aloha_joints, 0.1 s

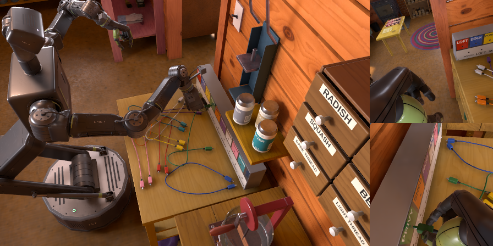R joints 81 13 -73 60 -139 96 -28, 687 -139 106, 58 23 -78, -9 -93 -34, 2, tips 16 36 124, 17 59 125, 7 45 62, -10 43 56, -22 42 51. L joints 90 71 -58 135 81 -87 84, 396 212 246, 8 -36 -93, -97 -23 0, 12, tips 15 -27 125, 15 -65 125, 6 -44 74, -10 -40 66, -21 -39 59. Torso joints 283. Base. Camera 325 -985 1125, 19 59 -78, 96 -29 1
[1.578, 1.237, -1.004, 2.351, 1.408, -1.511, 1.461, 0.12, 0.015, -0.027, 0.125, 0.015, -0.065, 0.125, 0.006, -0.044, 0.074, -0.010, -0.040, 0.066, -0.021, -0.039, 0.059, 1.416, 0.233, -1.271, 1.054, -2.425, 1.670, -0.481, 0.02, 0.016, 0.036, 0.124, 0.017, 0.059, 0.125, 0.007, 0.045, 0.062, -0.010, 0.043, 0.056, -0.022, 0.042, 0.051, 0.283, 0.000, 0.000, 0.000]

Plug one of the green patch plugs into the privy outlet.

[1.578, 1.237, -1.005, 2.351, 1.408, -1.510, 1.460, 0.13, 0.015, -0.027, 0.125, 0.015, -0.065, 0.125, 0.006, -0.044, 0.074, -0.010, -0.040, 0.066, -0.021, -0.039, 0.059, 1.421, 0.220, -1.273, 1.022, -2.425, 1.658, -0.492, 0.00, 0.021, 0.063, 0.112, 0.021, 0.033, 0.112, 0.007, 0.045, 0.062, -0.010, 0.043, 0.056, -0.021, 0.041, 0.051, 0.283, 0.000, 0.000, 0.000]
